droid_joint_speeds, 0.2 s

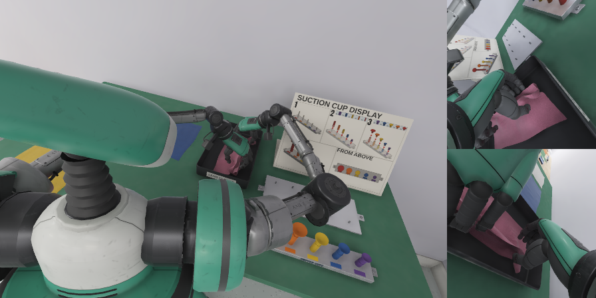R joints 77 70 -56 86 106 -68 -64, 585 -351 38, 22 -7 -97, 34 94 1, 36, tips 15 21 124, 21 72 126, 4 72 126, -12 72 121, -28 74 109. L joints 105 -17 -92 57 110 -54 -45, 451 -302 35, 17 -5 -98, 34 94 1, 35, tips 15 -22 124, 21 -72 125, 4 -72 125, -13 -72 122, -28 -74 110. Torso joints 162. Base. Camera -121 -163 619, 74 -11 -67, -4 -99 11

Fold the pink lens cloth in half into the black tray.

[-0.01, 0.01, 0.01, -0.02, 0.02, 0.00, -0.03, 0.64, 0.000, 0.000, 0.000, 0.000, 0.000, 0.000, 0.000, 0.000, 0.000, 0.000, 0.000, 0.000, 0.000, 0.000, 0.000, -0.01, -0.02, 0.00, -0.03, 0.00, 0.00, 0.00, 0.64, 0.000, 0.000, 0.000, 0.000, 0.000, 0.000, 0.000, 0.000, 0.000, 0.000, 0.000, 0.000, 0.000, 0.000, 0.000, 0.000, 0.000, 0.000, 0.00]
